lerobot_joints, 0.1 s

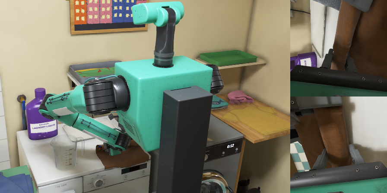R joints 51 29 -80 97 66 -81 -24, 487 -69 37, -14 13 -98, 99 0 -14, 57. L joints 66 14 -128 108 1 -91 36, 492 39 31, 82 2 -57, -57 2 -82, 29. Torso joints 801. Base. Camera -1005 691 991, 80 -47 -38, -49 -87 5
{"right_j1.pos": 51.5, "right_j2.pos": 29.1, "right_j3.pos": -80.2, "right_j4.pos": 97.3, "right_j5.pos": 66.0, "right_j6.pos": -80.9, "right_j7.pos": -23.7, "right_grip.pos": 51, "left_j1.pos": 66.4, "left_j2.pos": 14.0, "left_j3.pos": -127.9, "left_j4.pos": 107.6, "left_j5.pos": 0.8, "left_j6.pos": -91.1, "left_j7.pos": 35.7, "left_grip.pos": 27, "t1.pos": 801.2, "forward.pos": 0.0, "left.pos": 0.0, "turn_left.pos": 0.0}

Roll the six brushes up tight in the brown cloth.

{"right_j1.pos": 51.7, "right_j2.pos": 27.3, "right_j3.pos": -79.0, "right_j4.pos": 91.9, "right_j5.pos": 73.2, "right_j6.pos": -84.0, "right_j7.pos": -27.4, "right_grip.pos": 49, "left_j1.pos": 66.4, "left_j2.pos": 14.1, "left_j3.pos": -127.9, "left_j4.pos": 107.6, "left_j5.pos": 0.7, "left_j6.pos": -91.1, "left_j7.pos": 35.8, "left_grip.pos": 24, "t1.pos": 801.2, "forward.pos": 0.0, "left.pos": 0.0, "turn_left.pos": 0.0}
